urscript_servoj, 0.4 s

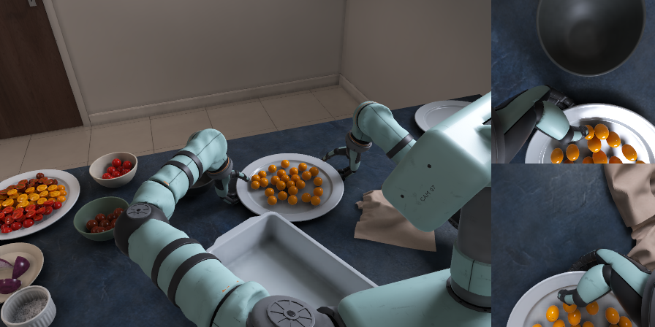R joints 67 20 -16 74 85 -123 -151, 662 -85 33, 59 62 -52, -35 -39 -85, 29, tips 13 19 104, 18 61 105, 4 61 106. L joints 88 56 -73 74 125 -80 171, 646 162 32, 35 -77 -53, 21 -48 85, 29, tips 13 -19 104, 18 -61 106, 4 -61 105. Torso joints 200. Camera -182 320 712, 79 -16 -58, -24 -97 -6
servoj([1.1716, 0.3500, -0.2792, 1.2885, 1.4886, -2.1511, -2.6273]) # right
rq_move(162) # right
set_thumb([0.013, 0.019, 0.104]) # right
set_index([0.018, 0.061, 0.105]) # right
set_middle([0.004, 0.061, 0.106]) # right
servoj([1.5387, 0.9711, -1.2809, 1.2912, 2.1851, -1.3924, 2.9882]) # left
rq_move(163) # left
set_thumb([0.013, -0.019, 0.104]) # left
set_index([0.018, -0.061, 0.106]) # left
set_middle([0.004, -0.061, 0.105]) # left
set_torso([0.200])

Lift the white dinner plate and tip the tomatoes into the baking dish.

servoj([1.1786, 0.3269, -0.2945, 1.2874, 1.4733, -2.1360, -2.6100]) # right
rq_move(164) # right
set_middle([0.002, 0.060, 0.105]) # right
servoj([1.5442, 0.9489, -1.2843, 1.2985, 2.1713, -1.3753, 3.0125]) # left
rq_move(165) # left
set_index([0.018, -0.061, 0.105]) # left
set_middle([0.004, -0.060, 0.105]) # left
